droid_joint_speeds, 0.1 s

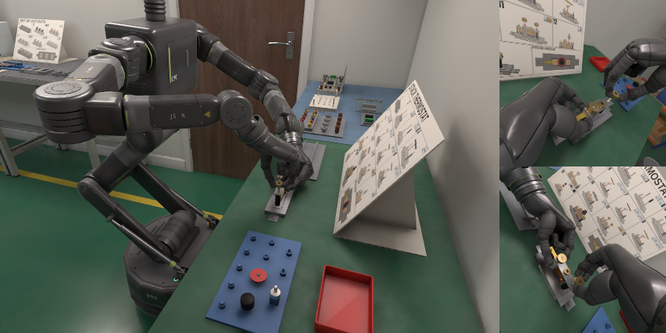R joints 81 72 -81 105 80 -49 2, 509 -327 81, 6 -3 -100, 86 51 3, 12, tips 16 32 125, 24 60 125, 6 59 126, -10 41 60, -22 41 54. L joints 66 -1 -83 60 91 -17 41, 513 -266 34, -32 -82 -47, -93 36 0, 5, tips 16 -32 124, 16 -61 125, 7 -44 65, -10 -42 57, -21 -41 52. Torso joints 254. Base. Camera 628 -962 491, -25 83 -50, 95 30 1

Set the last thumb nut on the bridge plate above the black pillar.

[0.06, -0.13, -0.01, -0.12, 0.06, -0.25, -0.02, 1.00, 0.000, 0.000, 0.000, 0.000, 0.000, 0.000, 0.000, 0.000, 0.000, 0.000, 0.000, 0.000, 0.000, 0.000, 0.000, 0.00, 0.00, 0.00, 0.00, 0.01, 0.00, -0.01, 1.00, 0.000, 0.000, 0.000, 0.000, 0.000, 0.000, 0.000, 0.000, 0.000, 0.000, 0.000, 0.000, 0.000, 0.000, 0.000, 0.000, 0.000, 0.000, 0.00]
